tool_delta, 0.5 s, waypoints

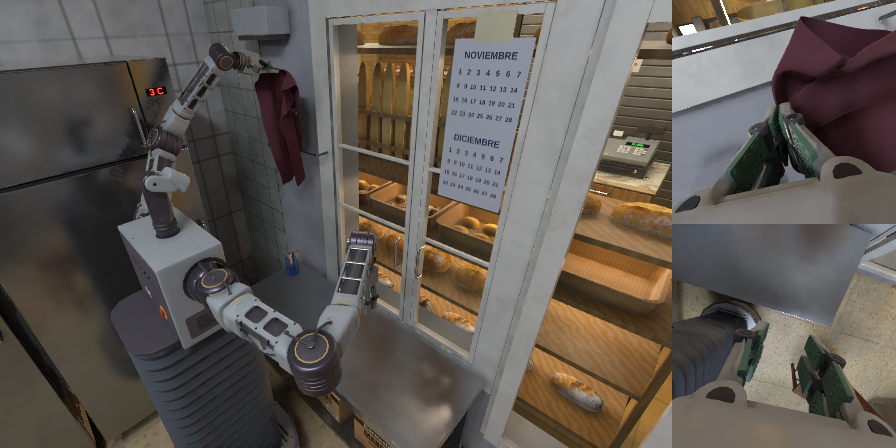R 57 789 858, 0 100 0, 70 1 -72, 49. L -273 136 1564, 65 27 71, -18 96 -20, 2. Camera 1944, -2 50 87, 100 4 0

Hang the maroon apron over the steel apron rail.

R500499500 L436461537516510502502
